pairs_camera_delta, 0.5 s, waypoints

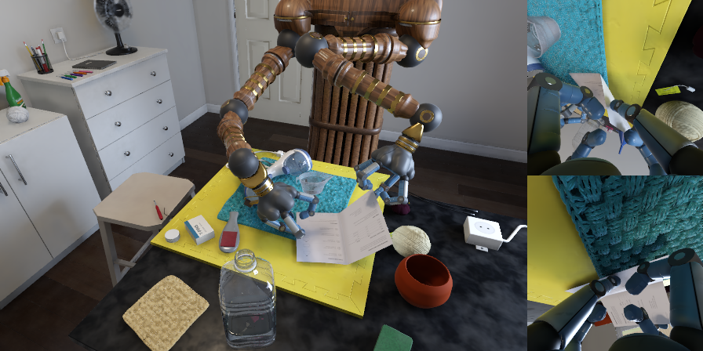R 112 168 960, 59 72 38, 79 -61 -7, 13, tips 0 1 178, 34 0 132, 0 34 132, -34 0 132. L 319 72 969, -49 83 26, 75 25 62, 15, tips 0 0 178, 34 0 132, 0 -34 132, -34 0 132. Camera 1468, -3 -82 -57

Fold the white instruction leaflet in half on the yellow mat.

R: position x=+0 y=+1 z=+1 rotation rx=+0.0 ry=+0.0 rz=+0.0 grip=+4 thumb thumb_x=+0 thumb_y=-5 thumb_z=+2 index index_x=+0 index_y=+0 index_z=+0 middle middle_x=+0 middle_y=+0 middle_z=+0 ring ring_x=+0 ring_y=+0 ring_z=+0 | L: position x=-37 y=-10 z=-17 rotation rx=+0.4 ry=+13.1 rz=+9.3 grip=+1 thumb thumb_x=+0 thumb_y=+1 thumb_z=+0 index index_x=+0 index_y=+0 index_z=+1 middle middle_x=+0 middle_y=+0 middle_z=+0 ring ring_x=+0 ring_y=+0 ring_z=+0
